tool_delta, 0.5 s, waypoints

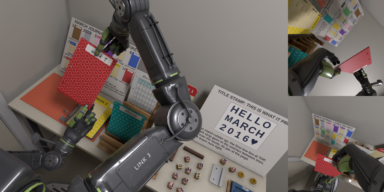R -72 416 498, -57 80 -21, 34 46 82, 0, tips 15 42 124, 25 52 125, 7 53 125, -10 43 55, -22 42 51. L -98 596 401, 38 -84 39, -26 -51 -82, 14, tips 15 -32 125, 23 -60 126, 6 -63 125, -10 -40 66, -21 -40 59. Base. Camera 824, 15 77 62, 98 -19 0

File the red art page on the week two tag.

R500500500t505534481i494482491m498483491r500500500l500500500 L500501510500500501486t500490500i500510499m500510500r500500500l500500500 B500500500
